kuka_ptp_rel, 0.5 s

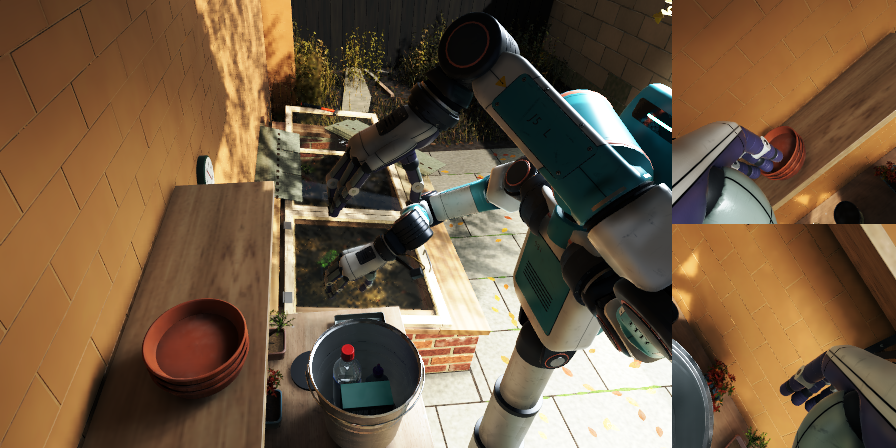R joints 33 40 -42 138 16 -94 36, 446 -132 416, 26 -18 -95, 93 30 20, 71, tips 15 5 122, 21 91 123, 4 91 123, -12 92 120, -28 92 103. L joints 146 35 -97 91 106 -94 56, 438 109 854, 0 0 -100, -100 0 0, 93, tips 15 10 122, 21 -103 119, 4 -105 123, -13 -106 119, -28 -102 98. Torso joints 737. Camera 533 610 1205, -6 -78 -62, -100 9 0

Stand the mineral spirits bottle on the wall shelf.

R: PTP_REL {A1 -3.02, A2 -9.72, A3 -12.92, A4 -10.60, A5 -18.58, A6 -0.17, A7 2.93}
L: PTP_REL {A1 -0.06, A2 -0.14, A3 0.00, A4 -0.11, A5 -0.02, A6 0.02, A7 0.00}
